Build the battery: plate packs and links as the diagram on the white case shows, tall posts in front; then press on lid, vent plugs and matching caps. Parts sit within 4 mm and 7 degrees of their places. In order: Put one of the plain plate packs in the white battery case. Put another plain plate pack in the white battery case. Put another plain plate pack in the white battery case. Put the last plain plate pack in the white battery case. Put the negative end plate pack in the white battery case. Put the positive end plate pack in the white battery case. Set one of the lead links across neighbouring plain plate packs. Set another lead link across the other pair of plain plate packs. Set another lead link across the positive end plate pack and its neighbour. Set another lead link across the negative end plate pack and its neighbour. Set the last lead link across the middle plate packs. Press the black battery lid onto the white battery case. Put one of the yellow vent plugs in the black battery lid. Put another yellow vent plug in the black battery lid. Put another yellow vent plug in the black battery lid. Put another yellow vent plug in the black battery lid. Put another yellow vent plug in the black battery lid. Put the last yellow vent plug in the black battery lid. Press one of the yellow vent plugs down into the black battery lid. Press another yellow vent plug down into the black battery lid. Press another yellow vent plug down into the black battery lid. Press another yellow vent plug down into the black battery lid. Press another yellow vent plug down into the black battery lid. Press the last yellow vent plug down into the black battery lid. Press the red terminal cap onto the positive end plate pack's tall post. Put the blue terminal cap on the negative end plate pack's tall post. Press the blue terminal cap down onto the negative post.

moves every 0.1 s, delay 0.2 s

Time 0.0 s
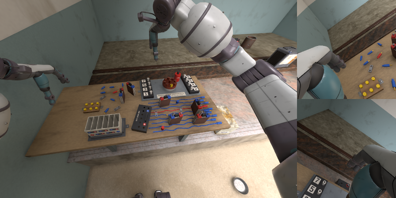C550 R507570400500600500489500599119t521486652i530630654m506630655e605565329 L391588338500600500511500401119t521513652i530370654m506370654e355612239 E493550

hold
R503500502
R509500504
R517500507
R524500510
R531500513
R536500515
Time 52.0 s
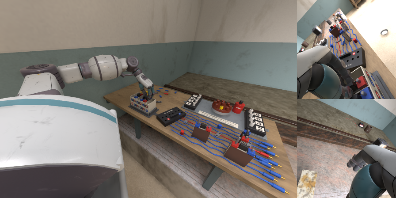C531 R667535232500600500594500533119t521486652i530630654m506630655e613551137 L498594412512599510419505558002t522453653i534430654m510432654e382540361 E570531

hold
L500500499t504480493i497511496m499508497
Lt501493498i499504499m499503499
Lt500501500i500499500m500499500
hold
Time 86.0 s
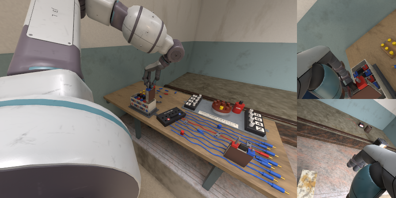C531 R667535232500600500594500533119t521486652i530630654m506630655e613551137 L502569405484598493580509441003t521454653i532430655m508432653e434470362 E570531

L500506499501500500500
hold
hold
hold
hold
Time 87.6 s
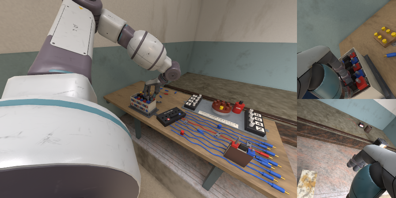C531 R667535232500600500594500533119t521486652i530630654m506630655e613551137 L502594405484598494580510441003t521454653i532430655m508432653e440480371 E570531

hold
hold
L500500500t504481493i499514494m500506497
Lt501493498i500505498m500502499
Lt500501500i499500500m500499500
Li499499500
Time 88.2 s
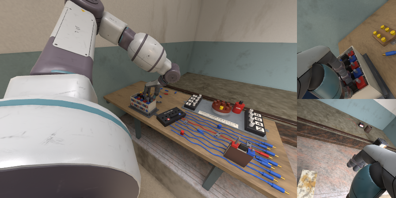C531 R667535232500600500594500533119t521486652i530630654m506630655e613551137 L502595405484598494580510441003t521454653i533430655m508431653e440481372 E570531

Li499499500m500499500
Lt500500499i500499500
Lt500502500i500497500m500497500
Lt500504500i499495500m499496500
Li499495500m499496500
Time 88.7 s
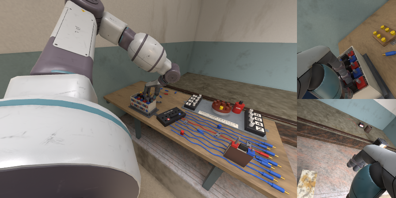C531 R667535232500600500594500533119t521486652i530630654m506630655e613551137 L502594405484598494580510441007t521456653i532428655m508429653e440481372 E570531

L499500500i500495500m500498500
L499499500i500495501m500501500
L499493500
L499485500i500495501
L499475500
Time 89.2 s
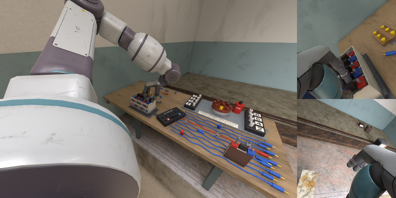C531 R667535232500600500594500533119t521486652i530630654m506630655e613551137 L502594405484598494580510441014t520460653i531426654m508426653e440480371 E570531

L501470499500501500500i501499500
L508476493500504500500i500502500
L517486485500508500500i501502500m501499500
L526494477499512500500t501500500
L531497472499515500500i502501500m501498501
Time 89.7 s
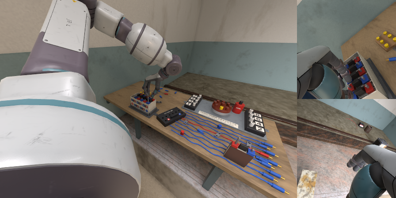C531 R667535232500600500594500533119t521486652i530630654m506630655e613551138 L504583403484599495578510438015t521460653i532422655m508427653e439475367 E570531

L535498469499517500500
L537498466499518500500
L538498465499519500500m500499500
L538498465499519499500
L539499465499519499500
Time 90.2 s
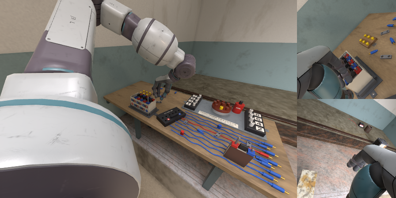C531 R667535232500600500594500533119t521486652i530630654m506630655e613551137 L521581388482598499558510419015t521460653i534424655m509425654e449472368 E570531

L539499465499519499500
L538500465498519500500e532489493
L538500465498518500500e532489492
L538500464499518499500e529501500
L539500465499519499500e526510506
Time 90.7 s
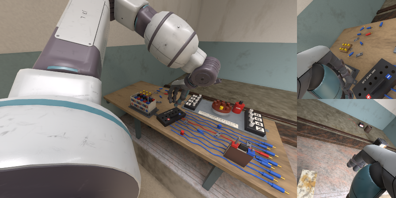C531 R667535232500600500594500533119t521486652i530630654m506630655e613551137 L540580370482598504527509404016t521460653i534424655m509424654e466467365 E570531

L538501466498519499500e527508503
L538502466498519499500e528512505
L538501465499519500500e529512505
L538501465499519500500e529517507
L539502465499519499500e530514503
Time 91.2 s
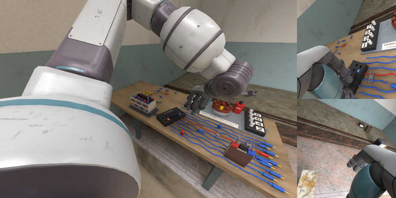C531 R667535232500600500594500533119t521486652i530630654m506630655e613551137 L560581352484598508494508400016t521460653i534424655m509424654e481471366 E570531

L539503466498518499500e530517505
L538503466498519500500e531521505
L538503466499519500500e531521504
L538504466499519500500e531521502
L538505466499518499500e531522501
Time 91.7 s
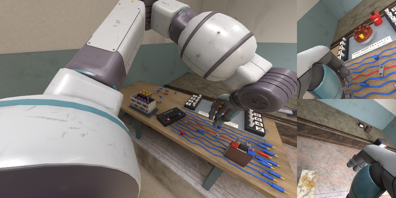C531 R667535232500600500594500533119t521486652i530630654m506630655e613551137 L581582332486598513458506409016t521460653i534424655m509424654e498480367 E570531

L533506470499516499500e527526504
L527507476499513499500e522522503
L519507484499510500500e516514500
L513508490499507500500
L507505495
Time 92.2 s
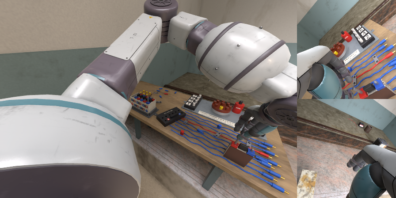C531 R667535232500600500594500533119t521486652i530630654m506630655e613551137 L596585318489598516437505423016t521460653i534424655m509424654e512489367 E570531

hold
hold
hold
hold
L500505500t500502500i500498499m500498500e502506502
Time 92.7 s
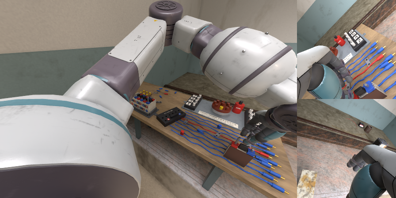C531 R667535232500600500594500533119t521486652i530630654m506630655e613551137 L598586317490598515434505425016t521460653i534424655m509424654e513490367 E570531

L500510500t500505500i500496499m500495500e504514505
L500515501m500496500e505521508
L501517501500500499500e506519506
L501517500e506513503
L500514500e505509501
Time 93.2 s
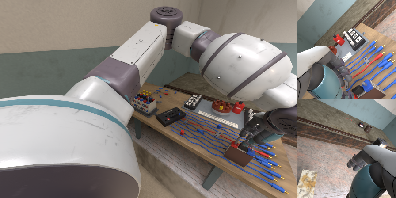C531 R667535232500600500594500533119t521486652i530630654m506630655e613551137 L598590317490598515434505425024t521464653i534420654m509420654e515497369 E570531

L499511500
L500507500
L500504500
hold
hold
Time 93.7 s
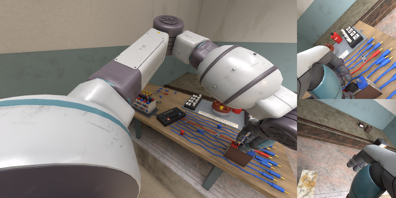C531 R667535232500600500594500533119t521486652i530630654m506630655e613551137 L598596317491598515434506425024t521465653i534420654m509420654e517500370 E570531

hold
Lt500497500i500502500m500503500
Lt500496500i500503500m500504500
Lt500496500m500504500
Lt500496500i500503500m500505500
Li500503500m500504500
Lt500497500i500503500m500505500
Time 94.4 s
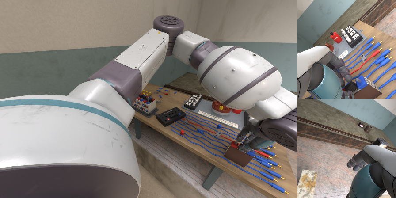C531 R667535232500600500594500533119t521486652i530630654m506630655e613551137 L598597317491598515434506425016t521460653i534423654m509424654e517500370 E570531

Lt500497500i500504500m500505500
Lt500497500m500505500
Lt500497500i500504500m500505500
Lt500501500i500504500m500505500
Li500504500m500499500
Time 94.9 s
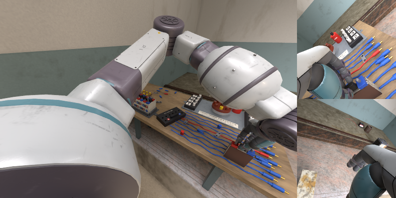C531 R667535232500600500594500533119t521486652i530630654m506630655e613551137 L598596317491598515434506425007t522457653i534428654m509431655e517500370 E570531

Lt500499500i500499500m500501499
Lt501487497i499502499m500504498
Lt502477493i498507497m499510496
Lt503472489i497513495m499514493
Lt503474490
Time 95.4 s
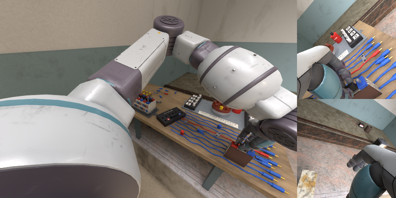C531 R667535232500600500594500533119t521486652i530630654m506630655e613551137 L598596317491598515434506425005t522456653i534429654m509432654e517500370 E570531

L500499500i498514495
L500496500
L501493500i498513495
L501489500
L500489500
